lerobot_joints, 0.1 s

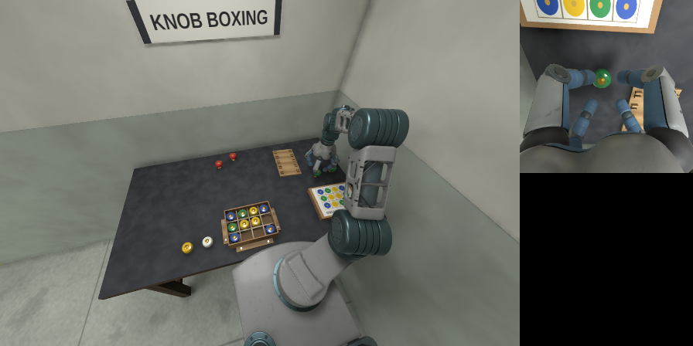R joints 76 -54 32 96 1 52 -64, 488 -319 81, 0 -1 -100, 75 67 -1, 54, tips 0 -36 157, 36 0 158, 0 37 158, -36 0 158. Torso joints 573. Base. Camera 13 140 740, 61 -19 -77, -30 -95 0
{"j1.pos": 75.9, "j2.pos": -54.1, "j3.pos": 31.9, "j4.pos": 95.6, "j5.pos": 0.8, "j6.pos": 52.4, "j7.pos": -64.1, "grip.pos": 34, "thumb_x.pos": 0.0, "thumb_y.pos": -36.0, "thumb_z.pos": 157.0, "index_x.pos": 36.3, "index_y.pos": 0.0, "index_z.pos": 157.6, "middle_x.pos": 0.0, "middle_y.pos": 36.8, "middle_z.pos": 157.6, "ring_x.pos": -36.3, "ring_y.pos": 0.0, "ring_z.pos": 157.6, "t1.pos": 573.1, "forward.pos": 0.0, "left.pos": 0.0, "turn_left.pos": 0.0}

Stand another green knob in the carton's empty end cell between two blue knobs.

{"j1.pos": 76.2, "j2.pos": -53.3, "j3.pos": 33.9, "j4.pos": 95.6, "j5.pos": -0.1, "j6.pos": 50.6, "j7.pos": -64.5, "grip.pos": 34, "thumb_x.pos": 0.0, "thumb_y.pos": -36.1, "thumb_z.pos": 156.9, "index_x.pos": 36.1, "index_y.pos": 0.0, "index_z.pos": 157.6, "middle_x.pos": 0.0, "middle_y.pos": 37.3, "middle_z.pos": 157.5, "ring_x.pos": -36.4, "ring_y.pos": 0.0, "ring_z.pos": 157.6, "t1.pos": 573.0, "forward.pos": -0.1, "left.pos": 0.0, "turn_left.pos": 0.0}
